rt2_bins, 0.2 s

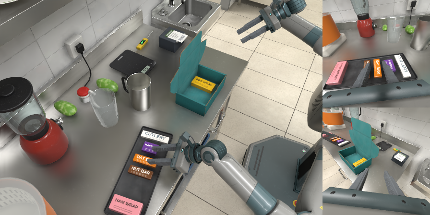R 545 -116 206, 70 41 -59, 51 -86 0, 59. L 688 591 85, 82 10 -57, 12 -99 0, 45. Base. Camera 459 981 968, 27 -55 -79, -91 -42 -1

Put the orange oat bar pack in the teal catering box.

0 128 128 128 128 128 128 137 140 129 116 128 128 128 166 128 128 128
